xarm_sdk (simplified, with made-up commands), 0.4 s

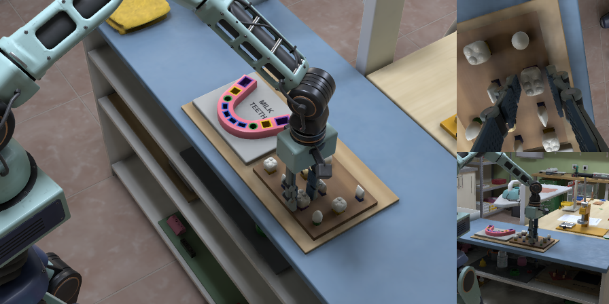R 493 -286 54, 0 1 -100, -98 21 0, 37. Base. Camera -233 -851 1239, 45 48 -76, 71 -70 -2
arm.set_servo_cartesian([493.3, -286.3, 53.8, 180.0, 0.4, -101.9])
arm.set_gripper_position(229)
base.move(0.0, 0.0, 0.0)

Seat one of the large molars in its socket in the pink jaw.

arm.set_servo_cartesian([493.3, -286.3, 53.8, 180.0, 0.3, -101.9])
arm.set_gripper_position(1)
base.move(-0.2, 0.0, 0.0)
